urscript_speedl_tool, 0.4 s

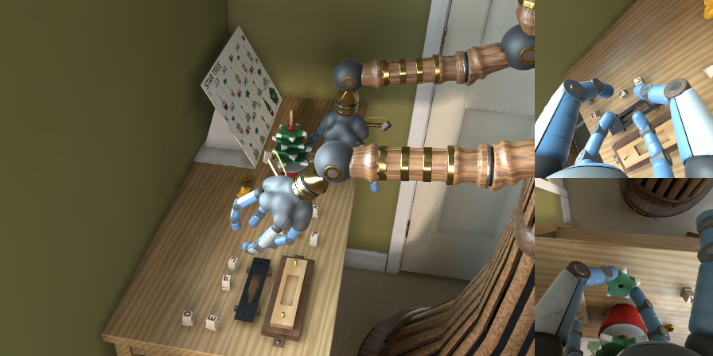R 204 971 1335, 0 100 0, -79 0 -61, 34, tips 0 -26 179, 132 0 168, 0 27 179, -131 0 169. L -36 883 963, -59 79 15, 16 -7 98, 51, tips 0 35 179, 35 0 179, 0 -35 179, -35 0 179. Base. Camera 1034, 0 60 80, 100 0 0

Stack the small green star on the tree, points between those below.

speedl(in_tool([-0.004, -0.014, -0.219, 0.00, 0.00, 0.00]), a=5) # right
rq_move(230) # right
set_thumb([0.000, 0.000, 0.000]) # right
set_index([0.000, 0.000, 0.000]) # right
set_middle([0.000, 0.000, 0.000]) # right
set_ring([0.000, 0.000, 0.000]) # right
speedl(in_tool([0.000, 0.000, 0.000, 0.00, 0.00, 0.00]), a=5) # left
rq_move(189) # left
set_thumb([0.000, 0.000, 0.000]) # left
set_index([0.000, 0.000, 0.000]) # left
set_middle([0.000, 0.000, 0.000]) # left
set_ring([0.000, 0.000, 0.000]) # left
set_base([0.000, 0.000, 0.000])
